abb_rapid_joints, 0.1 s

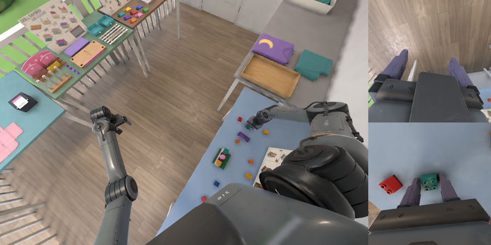R joints 6 68 -70 62 -25 4 -24, 175 -627 779, 0 0 -100, -97 -25 0, 44. L joints 32 -3 -4 61 -3 -93 8, 607 188 979, 0 0 -100, 0 -100 0, 94. Torso joints 706. Base. Camera 205 -28 1731, 27 -17 -95, -53 -85 0
T_ROB_R: MoveAbsJ [6.5,68.5,-70.2,61.7,-24.8,4.0,-24.1], vmax, fine, tool0;
T_ROB_R: g_MoveTo 43.6;
T_ROB_L: MoveAbsJ [32.2,-3.0,-4.4,60.9,-3.1,-93.2,8.4], vmax, fine, tool0;
T_ROB_L: g_MoveTo 94.0;
Set_torso [706.2];
Set_base [0.0,0.0,0.0];

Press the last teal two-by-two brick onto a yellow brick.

T_ROB_R: g_MoveTo 3.6;
Set_base [-0.1,0.0,0.0];
